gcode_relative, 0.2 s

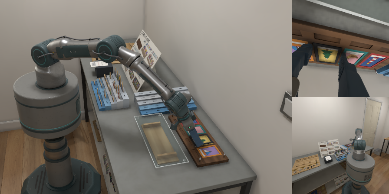R 740 -382 37, 47 17 -86, -12 98 13, 74. Base. Camera 309 -1542 974, 13 84 -52, 99 -14 3

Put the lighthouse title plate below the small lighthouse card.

G91 G1 X13.8 Y2.1 Z-0.5
